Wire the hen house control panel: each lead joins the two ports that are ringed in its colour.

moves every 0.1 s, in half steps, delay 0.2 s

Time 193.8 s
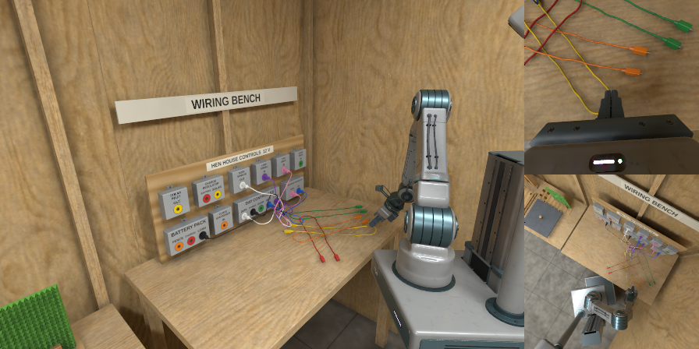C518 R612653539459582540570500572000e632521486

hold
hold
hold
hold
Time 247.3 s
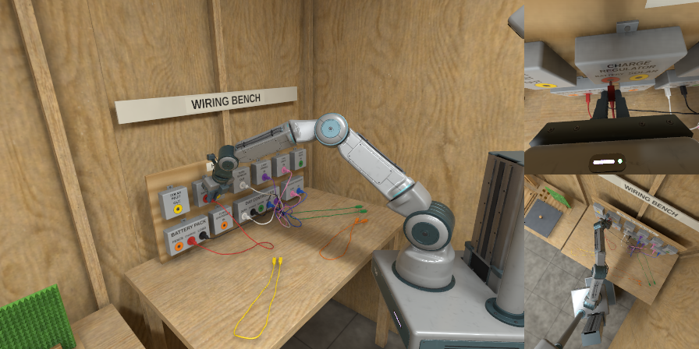C518 R442608516460582540570500571011e549538476

R490498511
R486500512
R485500514
R483500515
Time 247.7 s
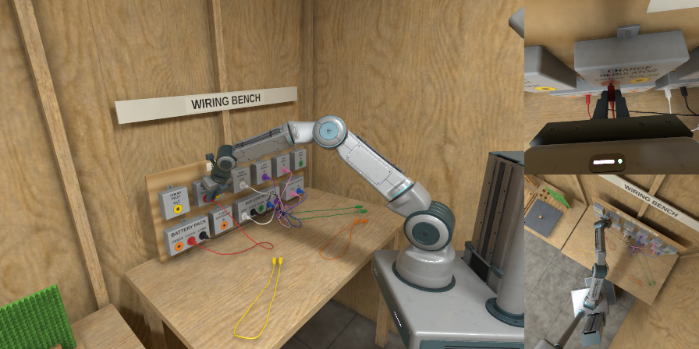C518 R441608517460583539570500571011e548540476

R483500515
R482500517
R497504503500500500500
R497502503501500504500
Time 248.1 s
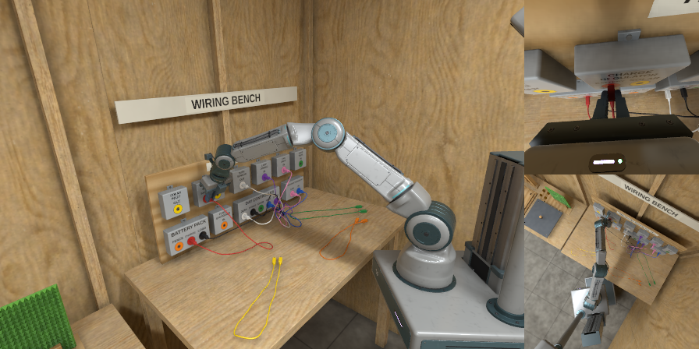C518 R440608518461583539570500571011e547541477

hold
hold
hold
R495502505502500500500
